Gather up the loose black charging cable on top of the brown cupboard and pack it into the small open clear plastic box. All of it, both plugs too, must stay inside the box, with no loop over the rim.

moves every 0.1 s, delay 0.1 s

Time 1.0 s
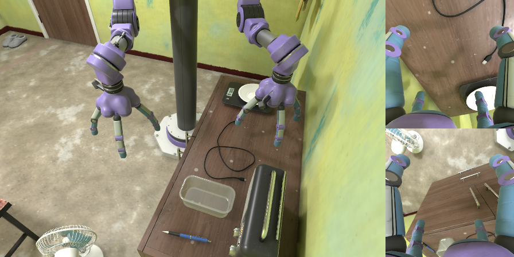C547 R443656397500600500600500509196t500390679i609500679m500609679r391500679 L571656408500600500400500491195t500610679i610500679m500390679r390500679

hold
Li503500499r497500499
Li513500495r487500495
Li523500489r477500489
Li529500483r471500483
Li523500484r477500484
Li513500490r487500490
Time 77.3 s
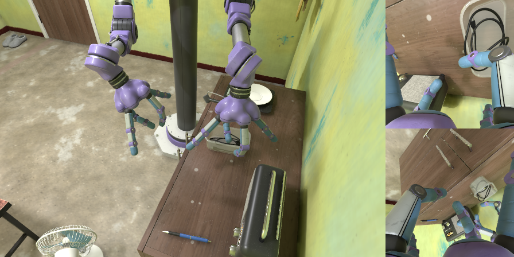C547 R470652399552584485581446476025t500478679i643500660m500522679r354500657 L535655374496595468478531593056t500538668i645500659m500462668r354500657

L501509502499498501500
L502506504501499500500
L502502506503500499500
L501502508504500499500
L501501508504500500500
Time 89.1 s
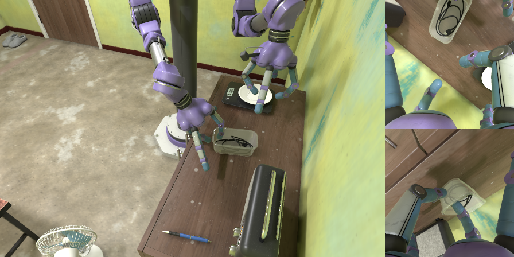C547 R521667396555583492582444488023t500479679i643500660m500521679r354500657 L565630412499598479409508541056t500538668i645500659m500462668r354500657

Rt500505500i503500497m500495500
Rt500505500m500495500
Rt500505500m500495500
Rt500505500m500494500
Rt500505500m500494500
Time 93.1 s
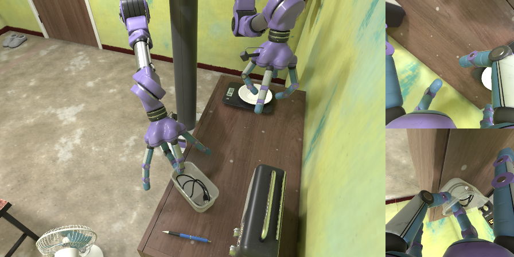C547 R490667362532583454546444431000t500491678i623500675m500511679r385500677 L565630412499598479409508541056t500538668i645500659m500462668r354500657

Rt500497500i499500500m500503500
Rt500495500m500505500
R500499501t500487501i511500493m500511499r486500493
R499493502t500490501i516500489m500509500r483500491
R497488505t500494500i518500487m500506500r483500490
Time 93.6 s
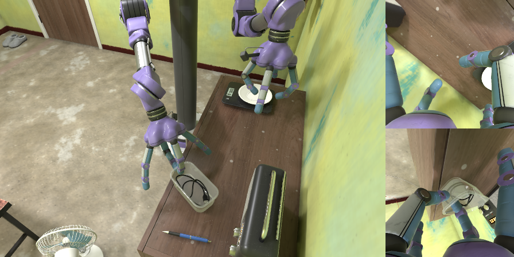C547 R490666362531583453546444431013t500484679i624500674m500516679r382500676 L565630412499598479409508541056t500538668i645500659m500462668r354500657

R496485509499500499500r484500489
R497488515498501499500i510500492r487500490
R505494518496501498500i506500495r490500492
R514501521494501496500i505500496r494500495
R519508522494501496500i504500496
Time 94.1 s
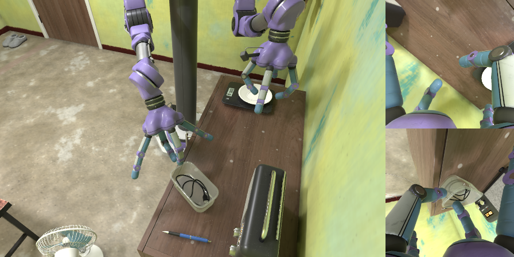C547 R490660368532581450544441432024t500478679i641500662m500522679r358500660 L565630412499598479409508541056t500538668i645500659m500462668r354500657

R520513520494501496500
R518517512496501497500i503500497
R512518505
R505513497
R499507492
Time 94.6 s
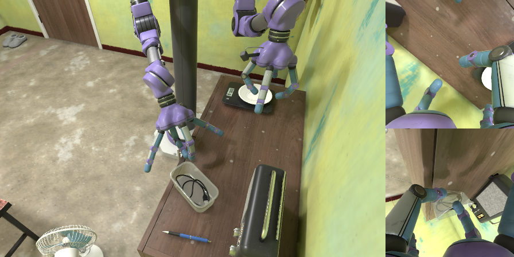C547 R499667376535575443539433437024t500478679i646500658m500522679r355500658 L565630412499598479409508541056t500538668i645500659m500462668r354500657

R495502488
R494501487
R493499485
R494500486
R496500491
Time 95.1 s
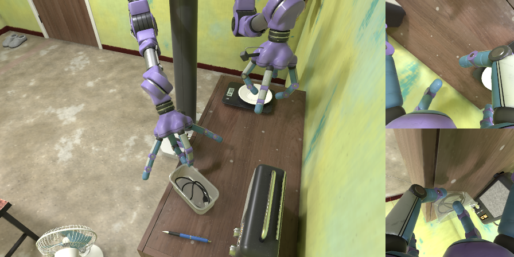C547 R497669369535574443539433437024t500478679i646500657m500522679r355500658 L565630412499598479409508541056t500538668i645500659m500462668r354500657

hold
hold
hold
R500500497
R499500493
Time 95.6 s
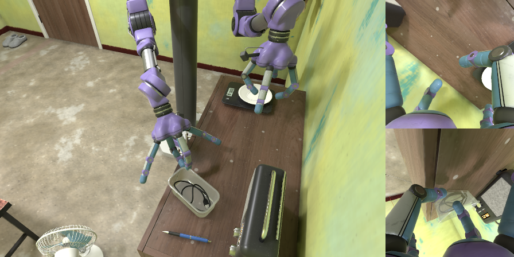C547 R496669367536574444539433437024t500478679i646500657m500522679r355500658 L565630412499598479409508541056t500538668i645500659m500462668r354500657

R497499489
R496500487
R496500487
R496500488
R497499491
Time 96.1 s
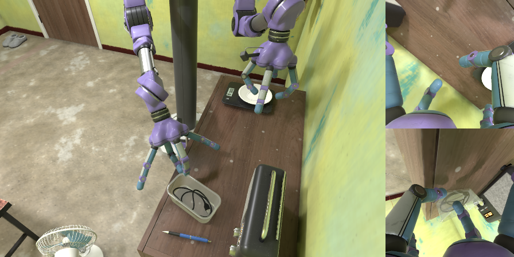C547 R494669361536574444540433437024t500478679i646500657m500522679r355500658 L565630412499598479409508541056t500538668i645500659m500462668r354500657

R498499494
hold
R499500499
hold
hold
R501499504
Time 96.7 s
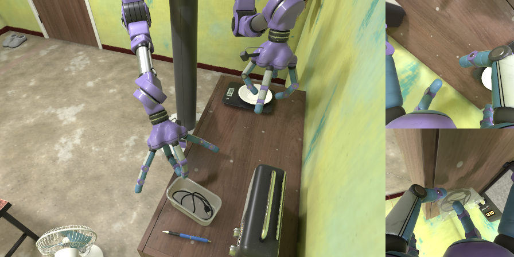C547 R493669359536574444539433437024t500478679i646500657m500522679r355500658 L565630412499598479409508541056t500538668i645500659m500462668r354500657

R502497510500499500500
R500493517500498501500
R496485521501498501500
R489476525503497502500
R483469528505496504500
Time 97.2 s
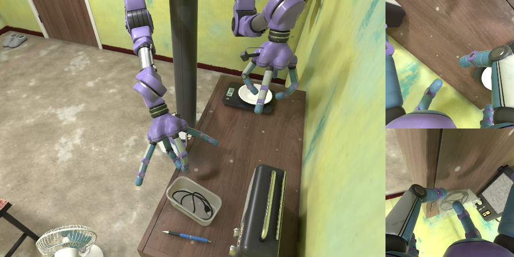C547 R493665365536575445541434437024t500478679i646500657m500522679r355500658 L565630412499598479409508541056t500538668i645500659m500462668r354500657

R476466530506495504500
R470467530507495504500
R466468528507495504500
R465470527507494504500
R465474524506494504500
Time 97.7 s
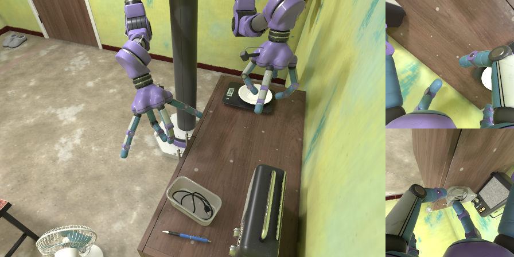C547 R479648382534582454550443435024t500478679i646500657m500522679r354500658 L565630412499598479409508541056t500538668i645500659m500462668r354500657

R466478521505495504500
R472484516504496503500
R478489512503497502500
R486493508
R492496505
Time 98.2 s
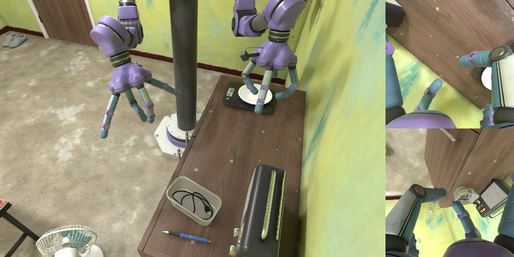C547 R463638393532587462558450436024t500478679i646500657m500522679r354500658 L565630412499598479409508541056t500538668i645500659m500462668r354500657

R497498502
R498499500501499500500
hold
R500500500
hold
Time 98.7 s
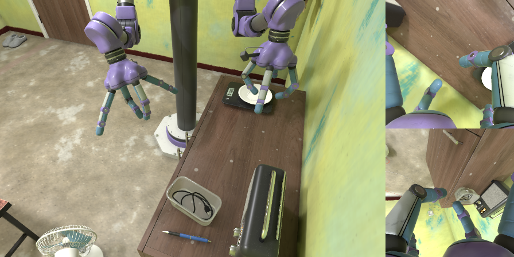C547 R461636394533587464559451436024t500478679i646500657m500522679r354500658 L565630412499598479409508541056t500538668i645500659m500462668r354500657

hold
hold
hold
hold
hold
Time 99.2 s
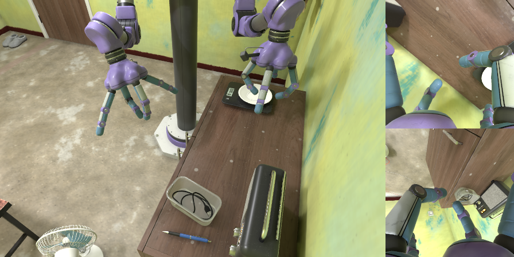C547 R461636394533587464559451436024t500478679i646500657m500522679r354500658 L565630412499598479409508541056t500538668i645500659m500462668r354500657

hold
hold
hold
hold
hold
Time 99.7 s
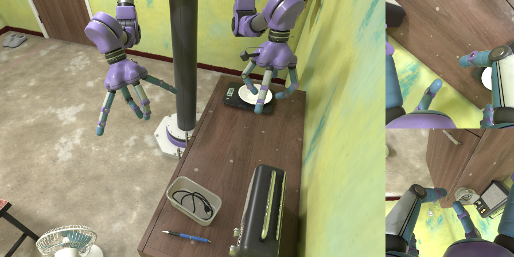C547 R461636394533587464559451436024t500478679i646500657m500522679r354500658 L565630412499598479409508541056t500538668i645500659m500462668r354500657

done
